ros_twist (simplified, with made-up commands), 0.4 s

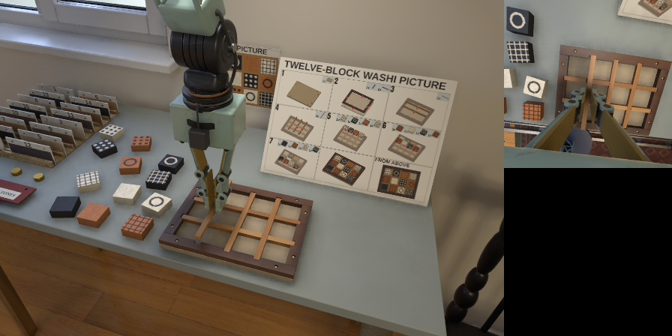R 754 -84 66, 0 -2 -100, 0 -100 2, 11. Camera 193 -326 614, 77 22 -60, 30 -96 3

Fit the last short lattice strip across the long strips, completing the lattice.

twist: {linear: {x: -0.002, y: 0.007, z: -0.015}, angular: {x: 0.00, y: 0.00, z: 0.00}}
gripper: {position: 0.000}
